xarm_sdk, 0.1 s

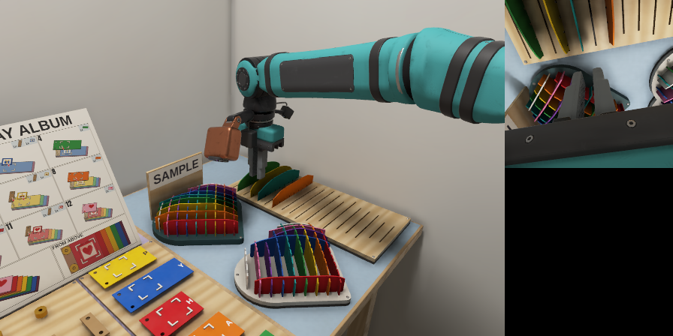R 682 401 89, -1 -1 -100, -65 -76 1, 12. Base. Camera -108 450 482, 90 -4 -44, -3 -100 3
arm.set_servo_cartesian([682.4, 400.9, 89.0, 179.4, 0.0, -40.5])
arm.set_gripper_position(93)
base.move(0.0, 0.0, 0.0)

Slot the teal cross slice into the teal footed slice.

arm.set_servo_cartesian([695.1, 399.0, 76.6, 179.8, -0.4, -42.7])
base.move(0.1, 0.1, 0.0)
